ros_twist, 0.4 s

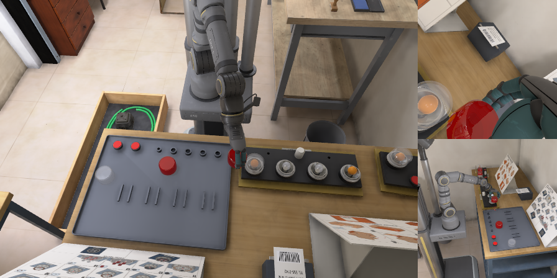R 443 135 1005, 0 -1 -100, 98 21 0, 52, tips 13 8 105, 20 72 105, 5 73 105. Base. Camera 871 110 1735, -55 -8 -83, -10 99 -3

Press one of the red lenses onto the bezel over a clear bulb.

twist: {linear: {x: -0.012, y: 0.236, z: -0.005}, angular: {x: 0.00, y: 0.01, z: 0.16}}
gripper: {position: 0.037}
thumb: {thumb_x: 0.000, thumb_y: 0.000, thumb_z: 0.000}
index: {index_x: 0.000, index_y: 0.000, index_z: 0.000}
middle: {middle_x: 0.000, middle_y: 0.000, middle_z: 0.000}
cmd_vel: {linear: {x: 0.000, y: 0.000}, angular: {z: 0.000}}
